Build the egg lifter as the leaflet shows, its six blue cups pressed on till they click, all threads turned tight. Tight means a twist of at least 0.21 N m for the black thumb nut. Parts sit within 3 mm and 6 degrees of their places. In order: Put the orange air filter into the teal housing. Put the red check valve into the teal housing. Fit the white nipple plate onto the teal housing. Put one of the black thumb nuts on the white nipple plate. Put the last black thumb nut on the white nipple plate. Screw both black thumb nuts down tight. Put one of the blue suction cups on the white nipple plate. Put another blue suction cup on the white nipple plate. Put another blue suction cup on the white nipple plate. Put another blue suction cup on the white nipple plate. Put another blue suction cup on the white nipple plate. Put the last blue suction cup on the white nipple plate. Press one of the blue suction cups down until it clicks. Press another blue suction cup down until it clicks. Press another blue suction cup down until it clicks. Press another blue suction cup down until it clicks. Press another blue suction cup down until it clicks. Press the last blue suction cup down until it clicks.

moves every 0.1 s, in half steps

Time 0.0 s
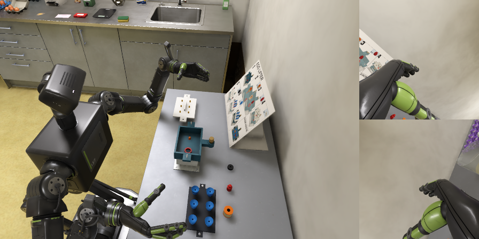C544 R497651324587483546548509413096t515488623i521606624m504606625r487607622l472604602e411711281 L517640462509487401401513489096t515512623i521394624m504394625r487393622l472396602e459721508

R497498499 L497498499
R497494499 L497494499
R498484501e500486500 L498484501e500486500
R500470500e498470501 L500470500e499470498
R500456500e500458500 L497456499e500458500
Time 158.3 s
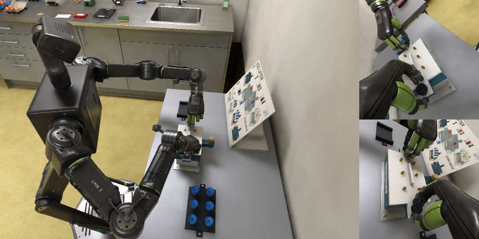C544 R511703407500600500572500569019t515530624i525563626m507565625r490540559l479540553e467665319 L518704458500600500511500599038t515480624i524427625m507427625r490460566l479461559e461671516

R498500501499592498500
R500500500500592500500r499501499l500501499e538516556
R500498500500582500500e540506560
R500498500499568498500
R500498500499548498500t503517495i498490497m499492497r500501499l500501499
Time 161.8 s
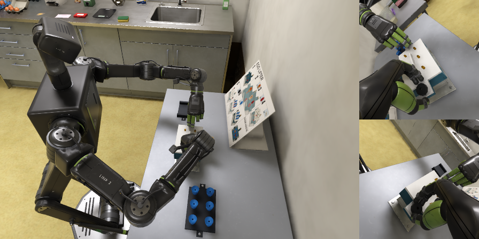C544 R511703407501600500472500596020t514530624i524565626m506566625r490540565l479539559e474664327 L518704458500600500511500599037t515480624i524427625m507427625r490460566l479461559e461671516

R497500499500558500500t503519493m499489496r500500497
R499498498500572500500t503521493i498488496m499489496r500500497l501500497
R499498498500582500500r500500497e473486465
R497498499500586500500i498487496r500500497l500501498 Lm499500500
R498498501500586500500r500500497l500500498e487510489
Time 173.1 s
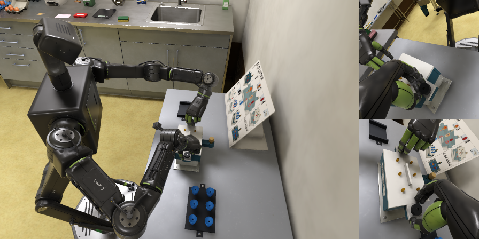C544 R511703408499600500571501570038t515520624i524573625m507574625r490540566l478539560e468661319 L519703456500600499560501580004t506462621i525438626m506447622r490457556l478458551e469663503

L494498506t509481494i496517495m500503500
L497498502500500500500
hold
Lt509480492i497519493m500504498
hold
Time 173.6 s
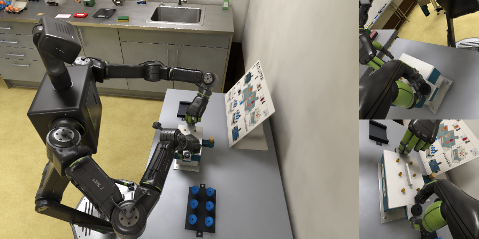C544 R511703408499600500571501570038t515520624i524573625m507574625r490540566l478539560e468661319 L519703456500600498559501580003t506461622i525438627m506448623r490457556l478458551e469663502

L497498502
L497498502t508480493i496518494m499506498
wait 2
Lt506483494i497515495m500504498
Lt502493498i499506498m500501499
Lt500501500i500499500m500499500
Lt500503500i499497500m500497500
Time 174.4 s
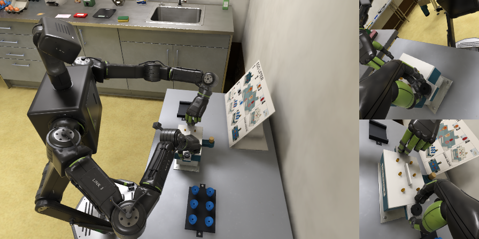C544 R511703407499600500571501570038t515520624i524573625m507574625r490540566l478539560e468661319 L519703456500600499559501580005t505463623i526437627m506449623r490457556l478458551e469663502

Lt501505500i499495500m500495500
Lt505516501i500487499m500482502r500501502l500500502
Lt509522501i500483498m500479502r500502506l501502505
Lt507514501i498487497r500501504l500501503
Lt504505500i498498499m501492500r500503504l501502505
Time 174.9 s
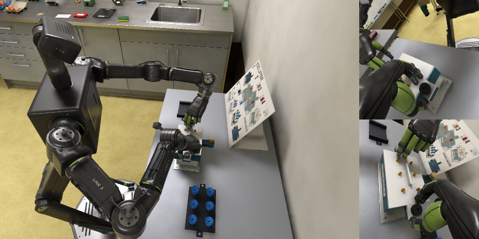C544 R511703408499600500571501570038t515520624i524573625m507574625r490540566l478539560e468661319 L519703456500600499560501580044t514483624i524420624m506427625r490459561l478460555e469663502

Lt501499501i499503501r500502504
Lt501499501i500504501
L493492508l500500502
L490488515503502501500m500500501r500499502
L492482511e501480506
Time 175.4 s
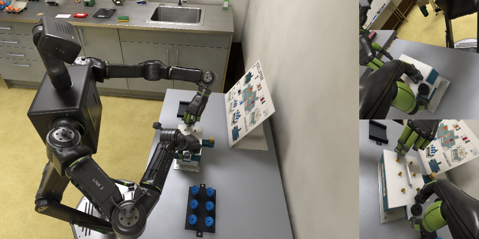C544 R511703408499600500571501570038t515520624i524573625m507574625r490540566l478539560e468661319 L518702458500600500560500580042t515482625i524424625m507425625r490460565l478461559e469662503

L496478505e502478503
L497484502e503484501
Le501496497
R498498501
hold
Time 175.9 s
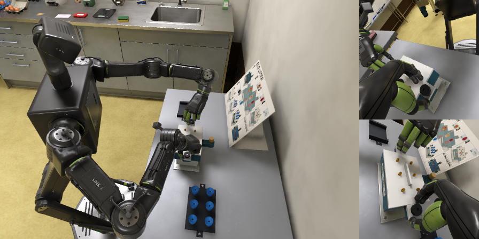C544 R511703408499600500571501570038t515520624i524573625m507574625r490540566l478539560e468661319 L518700458500600500560500580042t515482625i524424625m507425626r490460566l478461560e469659504

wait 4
L497498504
hold
hold
hold
L496504500t501497500i500501500m500502500
L494512501t501489498i500505499m500506498r500500499l501500499
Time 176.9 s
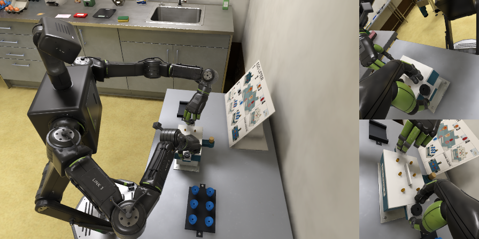C544 R511703408499600500571501570038t515520624i524573625m507574625r490540566l478539560e468661319 L518700458500600500560500580041t515481625i524425625m507426626r490460566l478461560e469660504

L494514501t500495499i500502500m500503499r499500500l501500500
L497512502t500501500i500501500m500499500r500500501
L498510501m500498501r500500501
L498508501
hold
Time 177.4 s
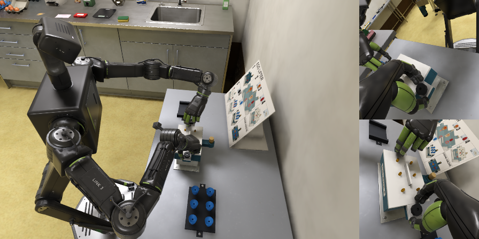C544 R511703408499600500571501570038t515520624i524573625m507574625r490540566l478539560e468661319 L518704458500600500560500580036t515479624i524427625m507427625r490460566l479461560e469662504

hold
L497500502501494497500t500499500
L497500502501488497500t500494499i500502500m500502499r500500499l500500499
L497500502500478500500t501488498i499505500m499505499r500500497l500500498
L498500501500466500500t501483496i499508499m499508498l500500497
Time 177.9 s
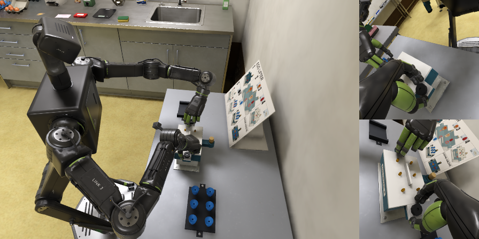C544 R511703408499600500571501570038t515520624i524573625m507574625r490540566l478539560e468662319 L518704458500600500553500585029t515474623i524429625m506430624r490460565l479461559e467663507

L499500503500446500500t500504501i500500501m500499501r500500501l500500501
L496500500500428500500t500508501e463520564
L496500500499414498500t500509502i501495501
L496502500499406498500t500504500i501495500
L496502500499404498500t500499500i500495500e457506558
